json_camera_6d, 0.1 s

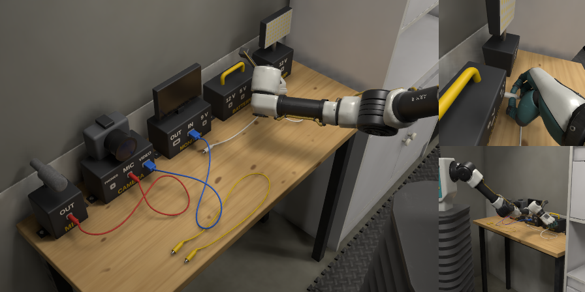R 123 -161 1581, -35 38 86, 73 -47 50, 0, tips 15 36 105, 19 57 108, 6 45 62, -10 43 56, -22 42 51. Base. Camera 1018, 1 -72 -69
{"arm": {"position": [0.123, -0.161, 1.581], "rotation": [-0.592, -0.798, 0.114, 0.727, -0.467, 0.503], "gripper": 0.000, "thumb": [0.015, 0.036, 0.105], "index": [0.019, 0.057, 0.108], "middle": [0.006, 0.045, 0.062], "ring": [-0.010, 0.043, 0.056], "little": [-0.022, 0.042, 0.051]}, "base": [0.000, 0.000, 0.000]}

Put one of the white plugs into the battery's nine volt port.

{"arm": {"position": [0.117, -0.166, 1.584], "rotation": [-0.592, -0.798, 0.111, 0.726, -0.468, 0.504], "gripper": 0.000, "thumb": [0.021, 0.058, 0.091], "index": [0.023, 0.035, 0.092], "middle": [0.006, 0.045, 0.063], "ring": [-0.010, 0.043, 0.055], "little": [-0.021, 0.042, 0.051]}, "base": [0.000, 0.000, 0.000]}
